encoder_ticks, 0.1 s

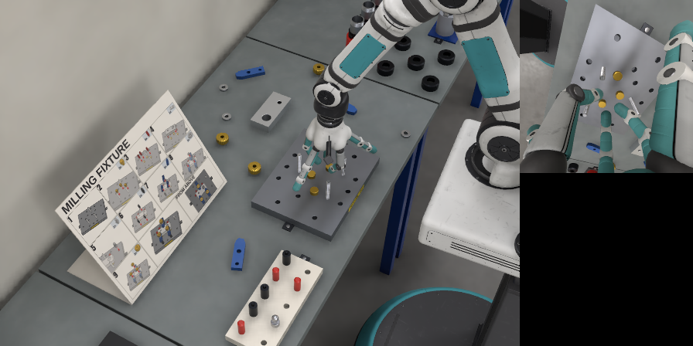R joints -1 21 131 0 27 34, 447 7 122, 0 0 -100, 84 -54 0, 27, tips 0 -22 147, 112 -36 130, 12 18 146, -13 17 146, -112 -37 130. Torso joints 772. Base. Camera 43 1153 1497, 30 -58 -76, -90 -43 -2
2038,2288,3543,2050,2357,2431,27,0,-22,147,112,-36,130,12,18,146,-13,17,146,-112,-37,130,772,0,0,2048

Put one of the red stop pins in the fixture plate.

1950,2267,3555,2048,2367,2476,27,0,-21,147,112,-36,130,12,18,146,-13,17,146,-112,-37,130,772,0,0,2048
